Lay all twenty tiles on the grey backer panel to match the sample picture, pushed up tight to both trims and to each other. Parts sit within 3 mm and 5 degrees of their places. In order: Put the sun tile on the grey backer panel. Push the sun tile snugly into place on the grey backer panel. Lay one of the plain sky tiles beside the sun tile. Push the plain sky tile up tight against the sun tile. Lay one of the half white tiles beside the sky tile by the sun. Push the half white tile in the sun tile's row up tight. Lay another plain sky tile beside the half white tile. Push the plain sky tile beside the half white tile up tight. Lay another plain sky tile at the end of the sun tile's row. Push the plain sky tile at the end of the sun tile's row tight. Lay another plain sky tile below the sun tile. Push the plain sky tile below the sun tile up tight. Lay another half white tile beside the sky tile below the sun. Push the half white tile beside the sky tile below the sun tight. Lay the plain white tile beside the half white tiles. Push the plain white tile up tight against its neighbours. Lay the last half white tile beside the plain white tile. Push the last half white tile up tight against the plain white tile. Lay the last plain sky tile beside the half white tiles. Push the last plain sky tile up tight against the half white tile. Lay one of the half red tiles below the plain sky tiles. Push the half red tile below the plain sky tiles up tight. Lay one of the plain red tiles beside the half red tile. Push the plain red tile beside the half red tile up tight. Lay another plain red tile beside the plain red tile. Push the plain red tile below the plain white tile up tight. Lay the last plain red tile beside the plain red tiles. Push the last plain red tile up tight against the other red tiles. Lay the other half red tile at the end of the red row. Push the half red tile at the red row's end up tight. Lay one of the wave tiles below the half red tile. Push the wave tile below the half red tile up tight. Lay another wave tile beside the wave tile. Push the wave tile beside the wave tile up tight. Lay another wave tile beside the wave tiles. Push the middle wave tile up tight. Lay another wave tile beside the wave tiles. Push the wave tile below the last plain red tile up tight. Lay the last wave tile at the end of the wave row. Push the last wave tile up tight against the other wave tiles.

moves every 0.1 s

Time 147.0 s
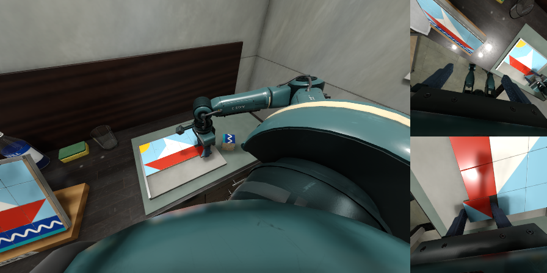C546 R499619341500600500455500589055e573551342 L404533284500600500571500571110e392501214 E455546

R499502500500500500500
R500499500
R500499500501500501500
R501497501507499503500
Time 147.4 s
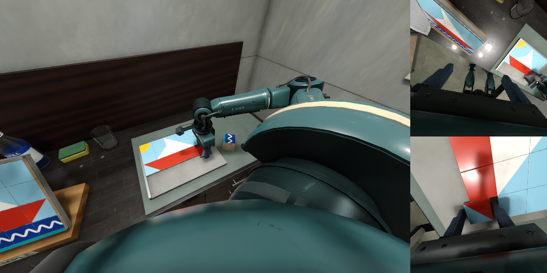C546 R499620341500600500455500589061e573551342 L404533284501600500571500571110e392501214 E455546

R501495503512499505500
R499495503512499506500
R497497504509500505500
R495499506505500503500
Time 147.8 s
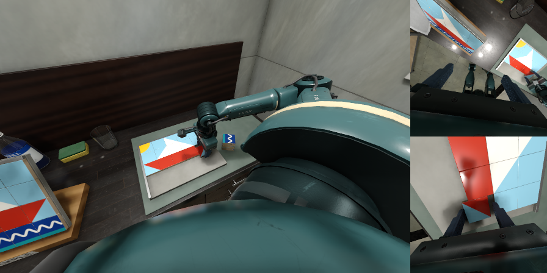C546 R498618342491598516455482587061e576549340 L404533284501600500571500571110e392501214 E455546

R494500508
R495500508
R496500506
hold
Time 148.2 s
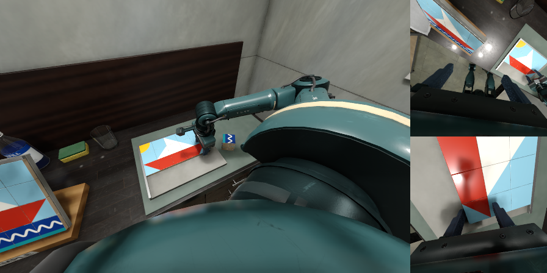C546 R497618345491598517455480587062e575550341 L404533284501600500571500571110e392501214 E455546

hold
hold
R500496499
R503491498500501500510
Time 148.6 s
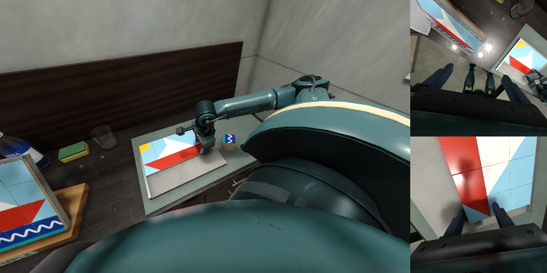C546 R497617345491598518455480587061e575550341 L404533284501600500571500571110e392501214 E455546

R509487500499504501500
R517485503498508501500
R532481509495517501500
R545479512491525500500
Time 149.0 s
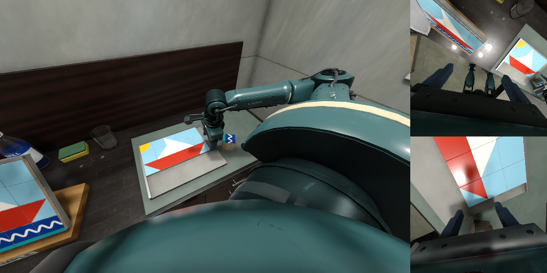C546 R508609347493599513474485595072e583544337 L404533284501600500571500571110e393501214 E455546

R551483513490527499500
R549491512490526498500
R537496509492520497500
R522499506495512497500
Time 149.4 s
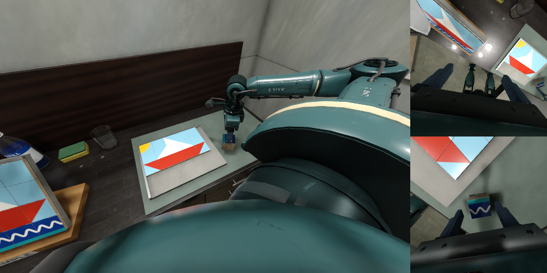C546 R526605352499600502507498600072e595535327 L404533284501600500571500571110e392501214 E455546

R510500503497506498500
hold
R500501500
hold
